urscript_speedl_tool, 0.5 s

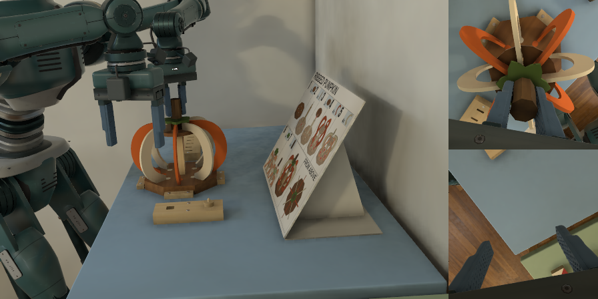R -168 225 830, 0 100 0, 95 0 -31, 82. L -137 263 1221, 0 100 0, -91 0 -41, 26. Base. Camera 455, -2 29 96, 100 6 0

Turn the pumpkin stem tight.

speedl(in_tool([0.000, 0.000, 0.000, 0.00, 0.00, 0.00]), a=5) # right
rq_move(65) # right
speedl(in_tool([0.000, 0.001, 0.000, 0.01, 0.01, 1.98]), a=5) # left
rq_move(255) # left
set_base([0.000, 0.000, 0.000])
